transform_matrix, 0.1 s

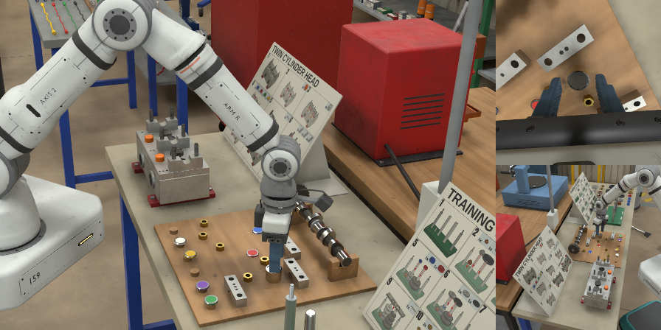R 567 211 51, 0 1 -100, 29 -96 -1, 44. Base. Camera 1042 -884 871, -40 80 -46, 89 46 2
matrix: 0.956 0.294 0.001 0.567 0.294 -0.956 0.006 0.211 0.003 -0.005 -1.000 0.051; gripper: 0.044
base: 0.000 0.000 0.000

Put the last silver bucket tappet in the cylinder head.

matrix: 0.956 0.293 0.001 0.565 0.293 -0.956 0.005 0.210 0.003 -0.005 -1.000 0.043
